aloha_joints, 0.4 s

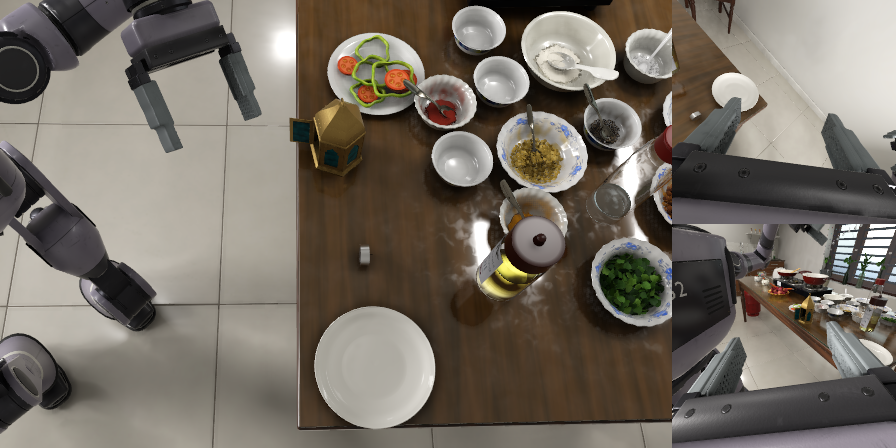R joints 37 29 -10 106 -56 87 -58, 373 -116 1072, -26 96 -7, 93 27 24, 94. L joints 40 90 17 123 -76 81 42, 366 348 1209, 80 -28 -52, -14 -95 29, 94. Torso joints 312. Camera 689 156 1825, -21 31 -93, 72 69 6
[0.701, 1.569, 0.289, 2.155, -1.334, 1.413, 0.734, 1.00, 0.651, 0.499, -0.180, 1.858, -0.980, 1.513, -1.018, 1.00, 0.312]

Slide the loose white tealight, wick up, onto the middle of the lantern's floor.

[0.880, 1.457, -0.173, 1.862, -1.341, 1.369, 0.230, 1.00, 0.651, 0.500, -0.181, 1.858, -0.979, 1.512, -1.020, 1.00, 0.312]
